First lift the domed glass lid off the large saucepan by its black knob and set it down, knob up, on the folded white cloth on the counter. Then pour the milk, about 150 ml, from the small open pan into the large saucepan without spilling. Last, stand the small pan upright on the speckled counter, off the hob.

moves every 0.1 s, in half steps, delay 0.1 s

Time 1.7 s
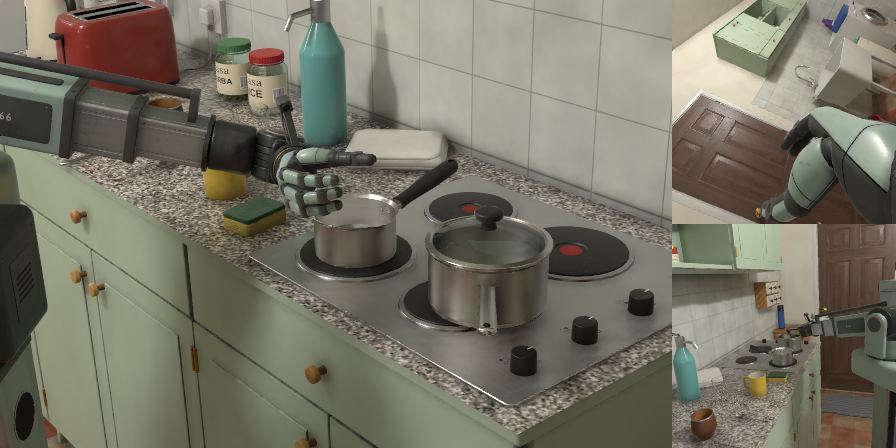C524 R502630579583478448448504415068t515505624i521588626m504588625r488589622e451638629

R518518513488456505500
R520518514489456507500
R521518512492456509500
R522516513493456512500
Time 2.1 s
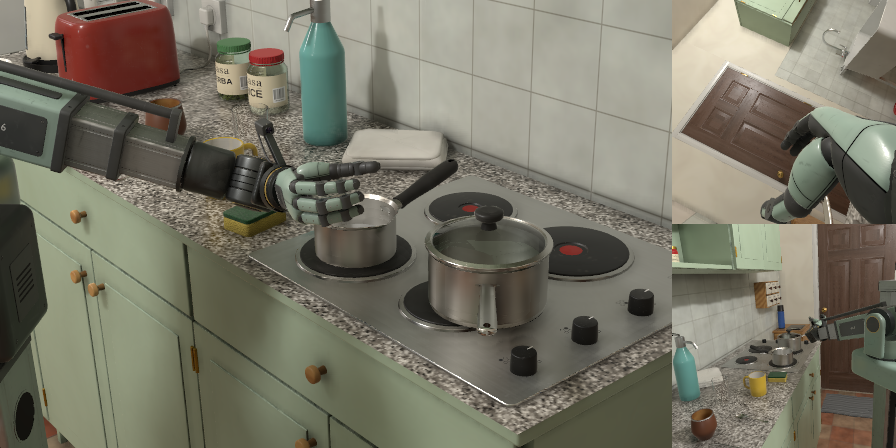C524 R506634582595476477476495403068t515505624i521588626m504588625r488589622e442643622

R522514513496456514500
R524512514496458519500
R526512515498458522500
R528512516501462526500
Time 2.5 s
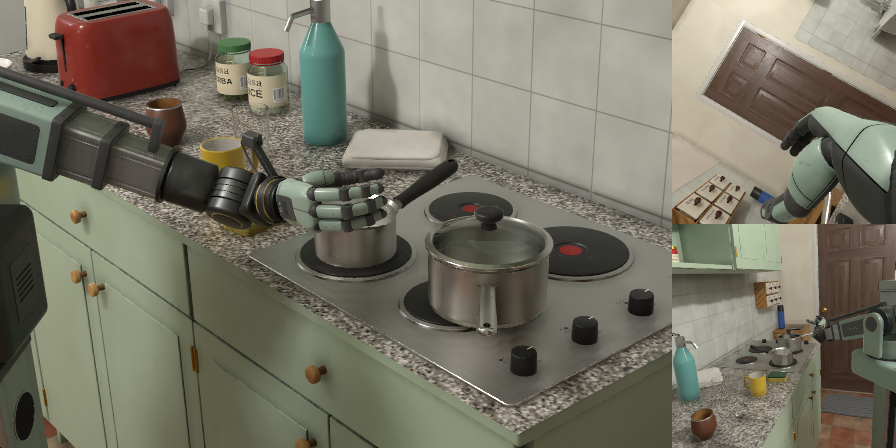C524 R511637585599485504502491400068t515505624i521588626m504588625r488589622e437642615

R529510517503464530500
R531508518507468532500
R533508519509472536500
R533506522511476537500
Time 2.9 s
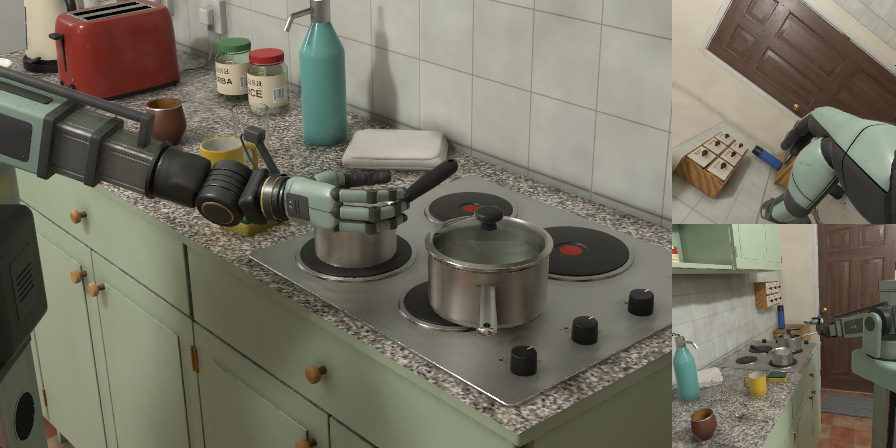C524 R516640588597502525525497403068t515505624i521588626m504588625r488589622e437636609

R535504523513476538500
R535502523513478538500
R535502523512480539500
R535500523508482542500
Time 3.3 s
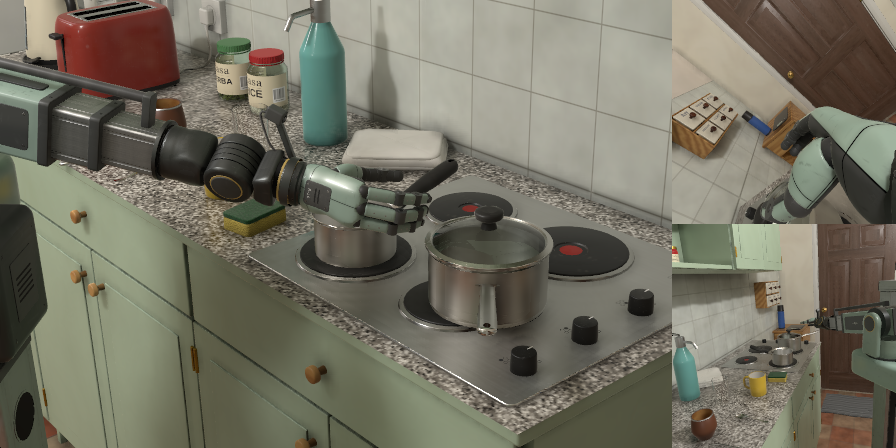C524 R522642593590521539537511408068t515505624i521588626m504588625r488589622e443626605

R534498525502484543500
R534496525497488545500
R534496525494494545500
R534494525490502545500
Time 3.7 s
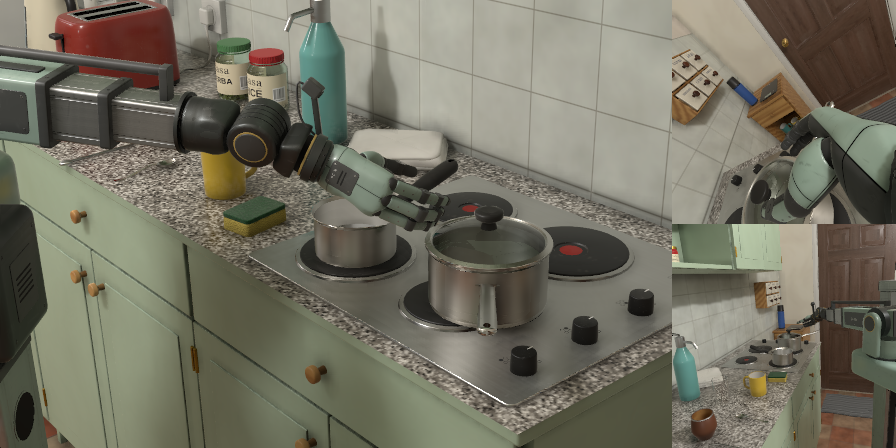C524 R528643597578542547541523412068t515505624i521588626m504588625r488589622e453615605

R532494524488508544500
R531492525485512542500
R530492524483516541500
R529490526480520537500
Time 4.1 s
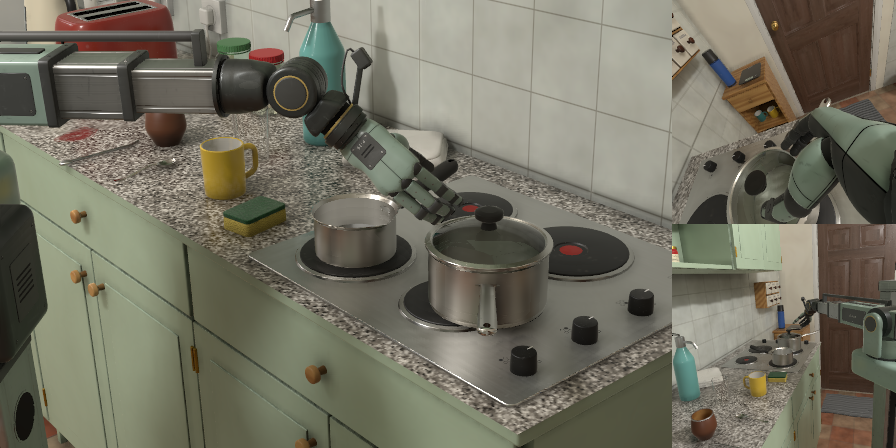C524 R533643600567562541531527409068t515505624i521588626m504588625r488589622e463608610

R527490525480524534500
R526490527479526532500
R527490525477528528500
R527488525476530525500
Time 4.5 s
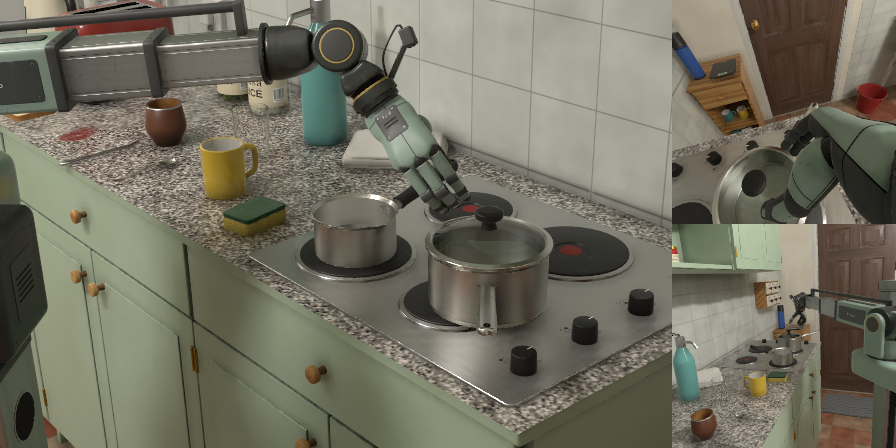C524 R537642603556580524513521403068t515505624i521588626m504588625r488589622e477600621

R525490524473530521500
R521490524475528518500
R517494519478522513500
R511494513486516508500
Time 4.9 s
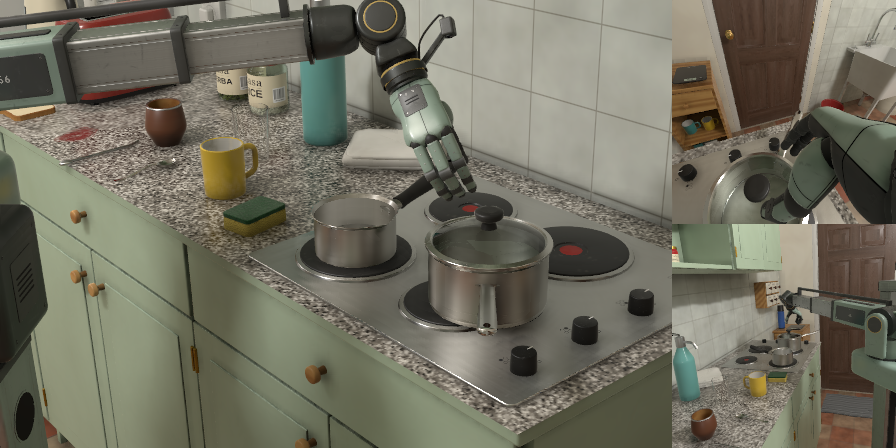C524 R541641606546589502493506400068t515505624i521588626m504588625r488589622e491598633

hold
hold
hold
hold
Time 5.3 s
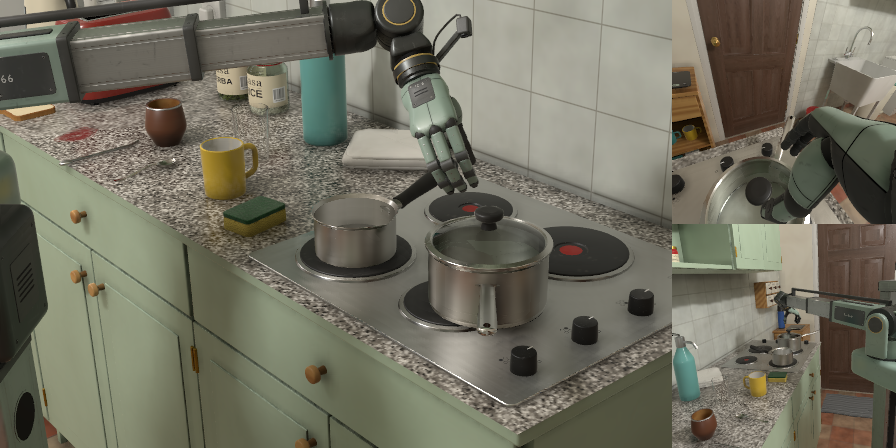C524 R543641607543590494486500401068t515505624i521588626m504588625r488589622e496599638

hold
R498498503
R497496505
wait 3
R501500503t500502500i500501500
R503506502t500504500i500497500m500496500r500496500
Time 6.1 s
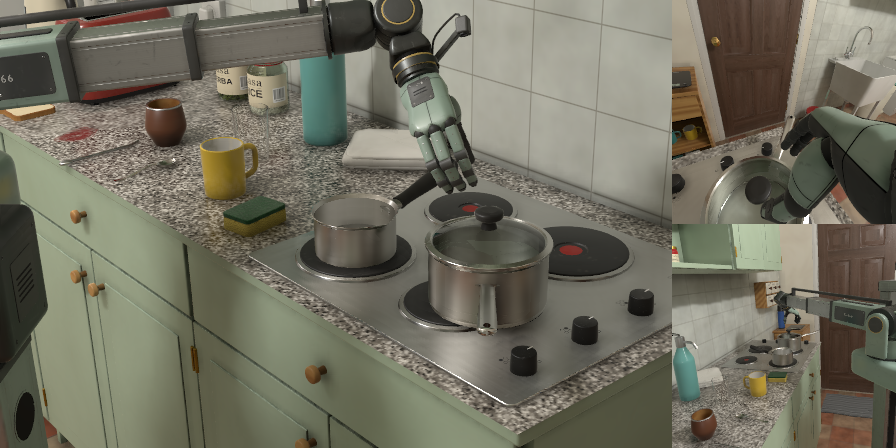C524 R542641607543590494486500401068t515505624i521588626m504588625r488589622e496598638

R508514502t500505501i500499500m500499500
R517528503t500513500i500494500m500497500
R524542503t500503500i500499500m500498500
R530554504t500503500i500496500m500495500r500496500
